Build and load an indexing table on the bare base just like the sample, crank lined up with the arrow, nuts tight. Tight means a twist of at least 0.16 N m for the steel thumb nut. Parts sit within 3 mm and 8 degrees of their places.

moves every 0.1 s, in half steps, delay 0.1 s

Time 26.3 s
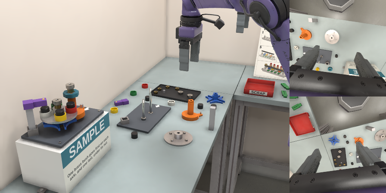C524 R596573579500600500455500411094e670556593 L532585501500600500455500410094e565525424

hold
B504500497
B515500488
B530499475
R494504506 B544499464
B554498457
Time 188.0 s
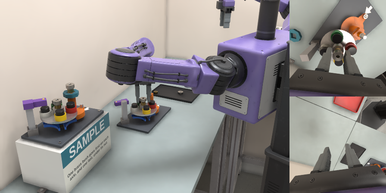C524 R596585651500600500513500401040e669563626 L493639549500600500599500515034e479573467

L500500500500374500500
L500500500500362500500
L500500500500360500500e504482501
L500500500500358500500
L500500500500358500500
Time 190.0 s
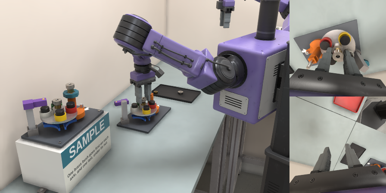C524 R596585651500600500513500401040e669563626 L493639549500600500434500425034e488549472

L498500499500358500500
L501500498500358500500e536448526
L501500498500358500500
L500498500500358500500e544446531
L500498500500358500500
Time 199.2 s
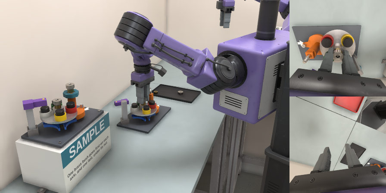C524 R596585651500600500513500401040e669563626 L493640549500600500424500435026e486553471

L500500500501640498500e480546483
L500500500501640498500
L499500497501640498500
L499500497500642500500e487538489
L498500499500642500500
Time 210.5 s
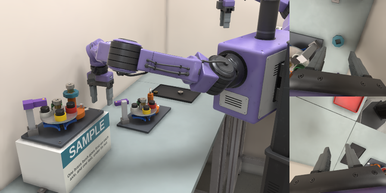C524 R596585651500600500513500401040e669563626 L450642544501600500407501537060e480568469

L500578500
L500556500
L501532498
hold
hold
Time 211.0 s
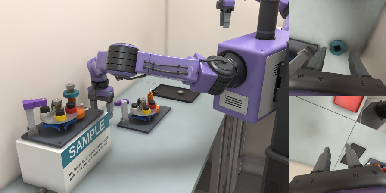C524 R596585651500600500513500401040e669563626 L450655544501600500407500537060e479571471

hold
hold
L500516500500498500500
L503532499499496502500e497514503
L503544499
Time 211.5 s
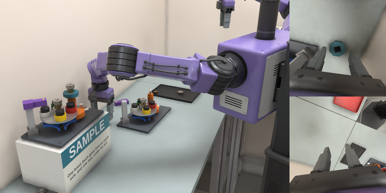C524 R596585651500600500513500401040e669563626 L450657544500600500407500536060e479571472

L501544498
L500530500
hold
hold
L501502498500500500475
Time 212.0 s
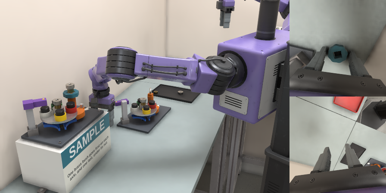C524 R596585651500600500513500401040e669563626 L450663544500600500407500536060e478573473

hold
hold
L500500500
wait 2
L502484501
L504464501
L511432504500502500500
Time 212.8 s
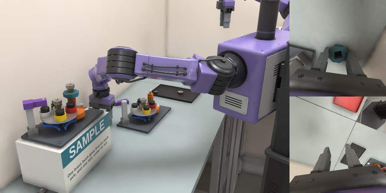C524 R596585651500600500513500401040e669563626 L451662544500600500407500536045e478573472

L522404509500506500500
L539380515500512500500e513462481
L556370522498516499500e514458483
L579376530499522497500
L601392539499528497500
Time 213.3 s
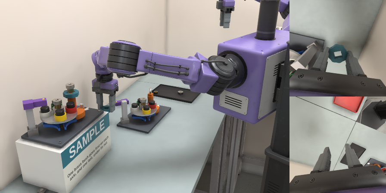C524 R596585651500600500513500401040e669563626 L457642547499600500409499541045e481565468

L621420548498534499500
L636442555500540500500
L644460556500542500500e512462548
L644468556501542498500e512466554
L633476550501538498500e512470559
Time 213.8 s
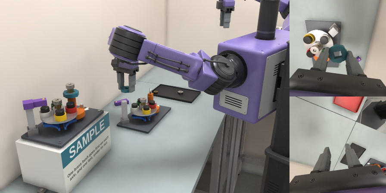C524 R596585651500600500513500401040e669563626 L481627557499600500422499562045e483557475

L614484544501532498500e511474556
L582500531501522498500
L551516519501514498500
L524518510
L510512503
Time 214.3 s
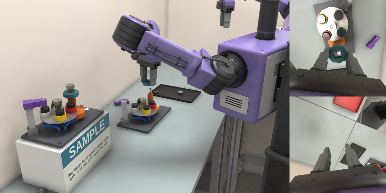C524 R596585651500600500513500401040e669563626 L500626564500600500434500575045e485553484

hold
hold
hold
hold
L500504500
L502508501
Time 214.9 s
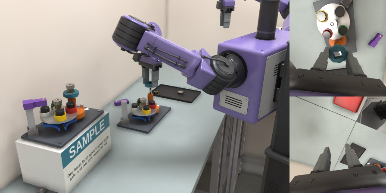C524 R596585651500600500513500401040e669563626 L500627564500600500434500575045e484554484

L502512501
L502512501499500502500
L500514500
L500514500
L500514500
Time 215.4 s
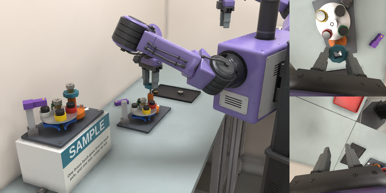C524 R596585651500600500513500401040e669563626 L501630564500600500434500575045e484554485

L500514500
L500514500
L501516498
L501516498
L501516498
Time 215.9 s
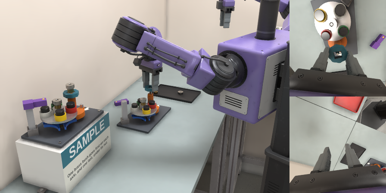C524 R596585651500600500513500401040e669563626 L501633564499600500434500575045e484555485

L500514500
L500514500
L500514500
L500514500
L500514500
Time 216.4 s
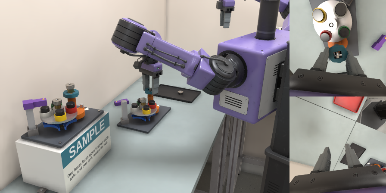C524 R596585651500600500513500401040e669563626 L501636564499600500434500575045e483556486

L500514500
L500514500e495512503
L500514500
L500512500
hold
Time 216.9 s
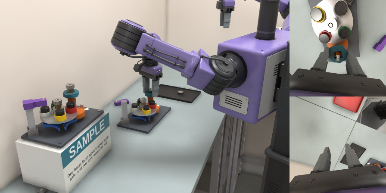C524 R596585651500600500513500401040e669563626 L501639564499600500434500575045e483558487

hold
hold
L500502500500500500511
hold
hold
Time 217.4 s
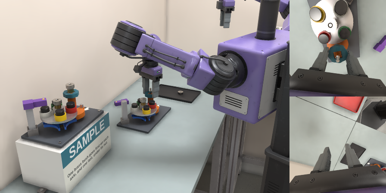C524 R596585651500600500513500401040e669563626 L501639564499600500434500575056e483558487

hold
L501496498
L500482500
L500462500
L501440511498502499500
L504430527498506499500
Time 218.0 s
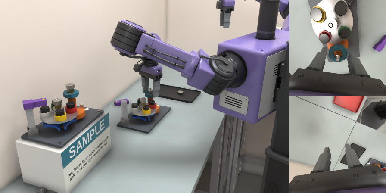C524 R596585651500600500513500401040e669563626 L501636564499600500434500575056e483556486

L511450563498512499500e516482554
L516480598500520500473e518500592
L522520627501526498500e521522623
L525546643501530498500e529540638
L527562648503532499500e537556645
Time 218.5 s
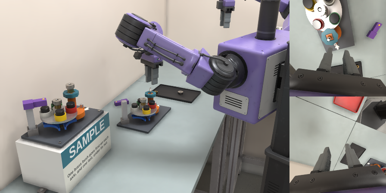C524 R596585651500600500513500401040e669563626 L503630580500600499443501582029e487556504

L527568650502532501500e548566642
L529570650504532501500e560578639
L527572648504532501500e573588636
L525572636504528499500e581592619
L522570619503524499500e587594600
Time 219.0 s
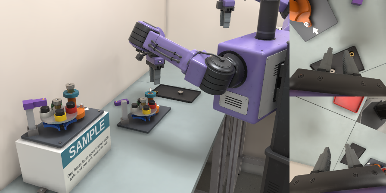C524 R596585651500600500513500401040e669563626 L508643610500600498463501593029e500571532

L516564581504516501500
L510554547504510501500
L504536520
hold
hold
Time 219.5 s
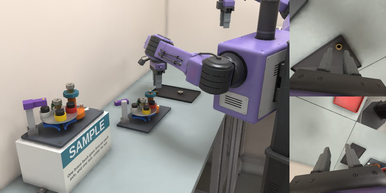C524 R596585651500600500513500401040e669563626 L510654623501600500471501596029e509582541

hold
hold
hold
L498500499500490500497
L498502499500482500500
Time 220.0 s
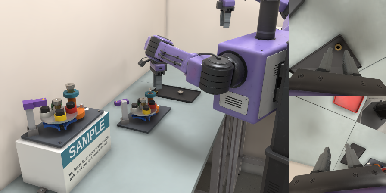C524 R596585651500600500513500401040e669563626 L510655623500600500471500596027e509582541

L498502499500482500500
L498502499500484500500
L496500499500472500500
L496502499500452500500
L494502498500430500500
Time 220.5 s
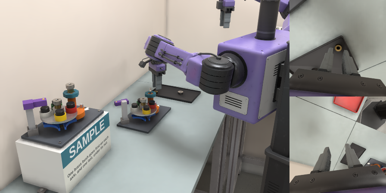C524 R596585651500600500513500401040e669563626 L510655623500600500454500589026e509581541

L494504498499418502500
L494504498500420500500
L494504498500428500500e502496501
L494510498500446500500
L496520499500464500500
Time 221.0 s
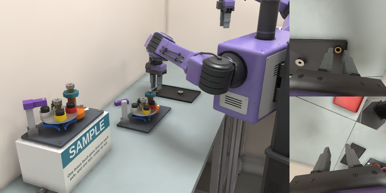C524 R596585651500600500513500401040e669563626 L508656623500600500416500555026e510580541

L498532499
L498536499
L498528499
L500518500500500500483
L501512498
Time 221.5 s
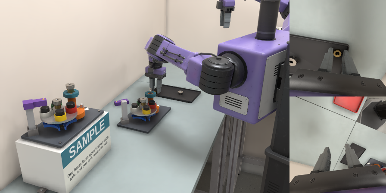C524 R596585651500600500513500401040e669563626 L508661623499600501412499548019e510582542

hold
hold
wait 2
L499502502500500500500
hold
hold
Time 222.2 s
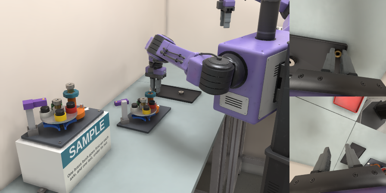C524 R596585651500600500513500401040e669563626 L508661623499600501412499548018e510582542

hold
L500500500
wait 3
L500502500500500500510
L500502500500500500508
hold
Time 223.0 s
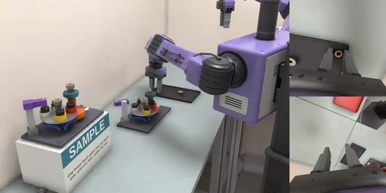C524 R596585651500600500513500401040e669563626 L508660623499600501412498548028e510581542

hold
L500500500
L503492499497500497500
L503484497
L503476497
L503472497499500497500
L503478497
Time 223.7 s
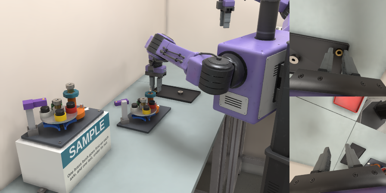C524 R596585651500600500513500401040e669563626 L508658623500600499412500548026e510580542

L501486498
hold
hold
L500500500500498500497
L500500500502490501500
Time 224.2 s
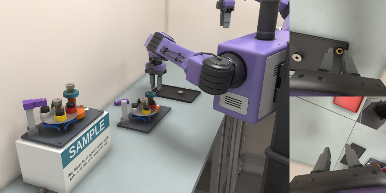C524 R596585651500600500513500401040e669563626 L509656622501600499412501548023e510579542

L500500500501482503500
L497500501501482503500
L498500499499484502500
L498500499500472500500
L500500500500452500500
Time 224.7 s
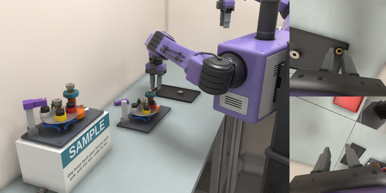C524 R596585651500600500513500401040e669563626 L508656622500600500407500536023e511578542

L499498502500430500500
L499498502500416500500
L497498501500408500500e507496504
L497500501500404500500
L497500503502404501500
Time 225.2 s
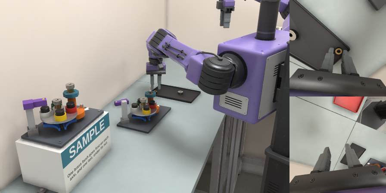C524 R596585651500600500513500401040e669563626 L508656623500600500402500482023e512577543

L497500503502404501500
L497498501502406501500
L497498501500408500500
L497500501500416500500
L497500501500430500500
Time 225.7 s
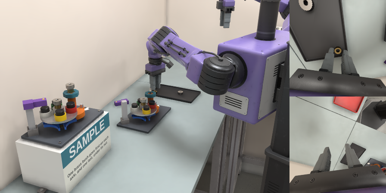C524 R596585651500600500513500401040e669563626 L508656623500600500432500427023e515575544

L497506501500450500500
L500512500500468500500
L500520500
L500524500
L500526500
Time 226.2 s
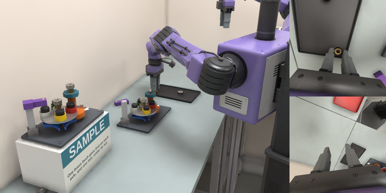C524 R596585651500600500513500401040e669563626 L507658623500600500451500413023e516576545

L500526500
L501520498
L501512498500500500486
hold
L500500500
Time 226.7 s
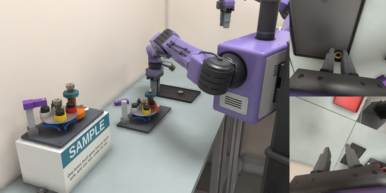C524 R596585651500600500513500401040e669563626 L507662623500600500451500413018e517578545

hold
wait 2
L499484497e492490493
L498466493503500499500e483472488
L494442473e468436469
L495426446e457408452
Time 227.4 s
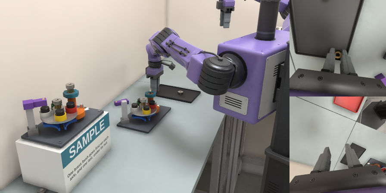C524 R596585651500600500513500401040e669563626 L507658622500600501451500413018e514574543

L489418412
L487418384498502499500
L485420367
L485422358496504499500
L484424356e462406372
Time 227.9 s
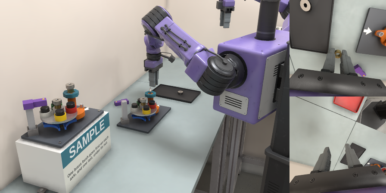C524 R596585651500600500513500401040e669563626 L504642601499600502451501413018e505550525

L486424357496504499500e468420365
L485426358e474432361
L486432363
L487444374498502499500
L489462393
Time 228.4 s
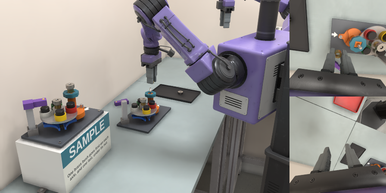C524 R596585651500600500513500401040e669563626 L502628574500600501449501414018e500536498

L493486424498502499500
L497508453
L497516476
hold
hold
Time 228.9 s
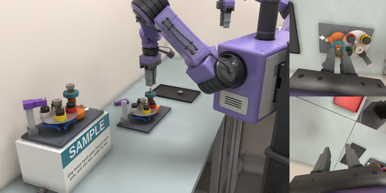C524 R596585651500600500513500401040e669563626 L501628564500600501448500414018e499535489

hold
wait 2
L500502500
L499506502498502499500
L499510502
L500514500
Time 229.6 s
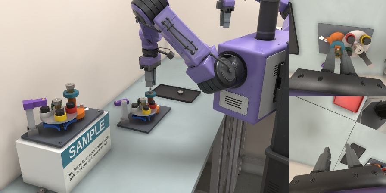C524 R596585651500600500513500401040e669563626 L501628564500600500448500415018e499535489

L500516500e491510503
L500516500
L500514500
L500514500
L500514500
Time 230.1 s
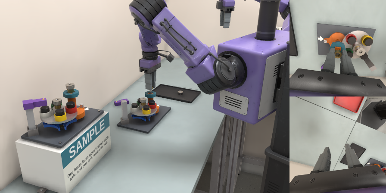C524 R596585651500600500513500401040e669563626 L500631564500600500447500415018e498536490

L502516501
L500516500
L501514498
L501514498
L503516499
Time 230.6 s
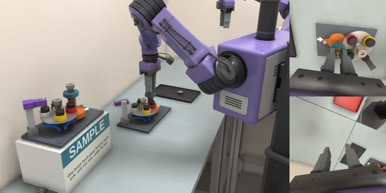C524 R596585651500600500513500401040e669563626 L500634564500600500447500415018e497537492

L503514499
hold
hold
hold
hold
L503500499501500498510
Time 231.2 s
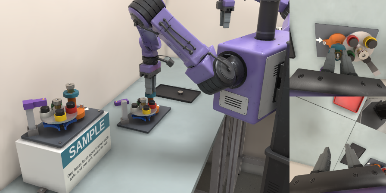C524 R595585651500600500513500401040e669563626 L500636564500600500447500415018e497537493

L503500499501500498508
L500496500
L498480499
L501462503
L511446516
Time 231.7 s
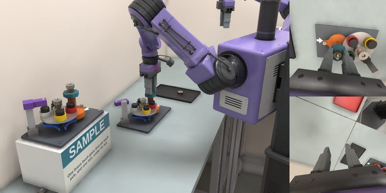C524 R596585651500600500513500401040e669563626 L501635564501600500447500415026e498537491

L526444536500498500500e520484515
L549468569e526490557
L569500596500498500514e531502597
L585532618500496500500e540516629
L593550627e547530640
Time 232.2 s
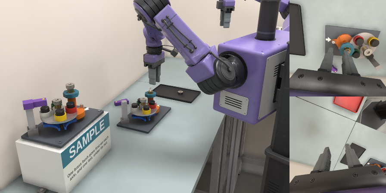C524 R596585651500600500513500401040e669563626 L508628575500600500448500414040e503536503

L596560630e553546641
L598562631503498499500e561556636
L598564631503496499500e566570631
L597564629e571580622
L593564621e572586608
